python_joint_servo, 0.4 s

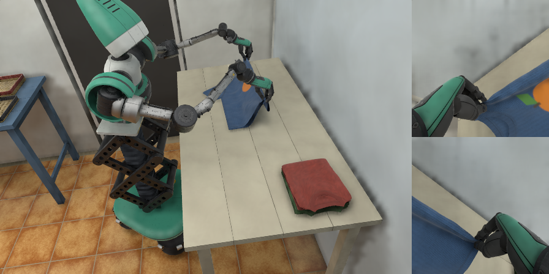R joints 74 7 -58 70 26 -74 43, 667 37 953, 13 1 -99, 98 14 14, 0, tips 14 37 125, 20 51 126, 5 51 126, -12 47 122, -28 49 109. L joints 42 60 -16 88 51 -65 16, 606 464 952, 13 2 -99, -98 -15 -13, 0, tips 14 -37 125, 22 -52 126, 2 -50 126, -12 -47 122, -28 -49 109. Torso joints 236. Base. Camera 530 -1162 1751, -11 76 -65, 99 5 -11
right.servo_j([1.296, 0.113, -1.004, 1.224, 0.455, -1.289, 0.754])
right.gripper.move(0.000)
right.move_thumb(0.014, 0.037, 0.125)
right.move_index(0.020, 0.051, 0.126)
right.move_middle(0.005, 0.051, 0.126)
right.move_ring(-0.012, 0.047, 0.122)
right.move_little(-0.028, 0.049, 0.109)
left.servo_j([0.726, 1.041, -0.286, 1.529, 0.899, -1.135, 0.272])
left.gripper.move(0.000)
left.move_thumb(0.014, -0.037, 0.125)
left.move_index(0.022, -0.052, 0.126)
left.move_middle(0.002, -0.050, 0.126)
left.move_ring(-0.012, -0.047, 0.122)
left.move_little(-0.028, -0.049, 0.109)
torso.move(0.236)
base.move(0.000, 0.000, 0.000)

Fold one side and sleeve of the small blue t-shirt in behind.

right.servo_j([1.334, 0.130, -1.003, 1.252, 0.471, -1.304, 0.761])
right.move_thumb(0.019, 0.070, 0.109)
right.move_index(0.019, 0.032, 0.117)
right.move_middle(0.005, 0.042, 0.121)
right.move_little(-0.027, 0.049, 0.109)
left.servo_j([0.759, 1.049, -0.276, 1.552, 0.894, -1.159, 0.279])
left.move_thumb(0.019, -0.071, 0.108)
left.move_index(0.020, -0.035, 0.118)
left.move_middle(0.005, -0.040, 0.121)
left.move_ring(-0.012, -0.048, 0.122)
